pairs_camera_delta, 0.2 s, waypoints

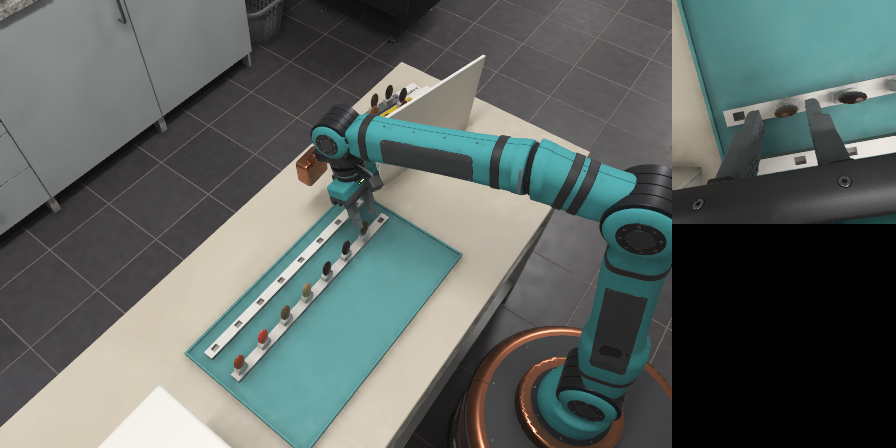R 62 -17 1234, 26 72 64, -62 64 -46, 38. Base. Camera 1096, 0 -58 -81

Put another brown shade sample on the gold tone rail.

position x=+0 y=+13 z=+20 | base forward=+0 left=+0 turn_left=+0.0
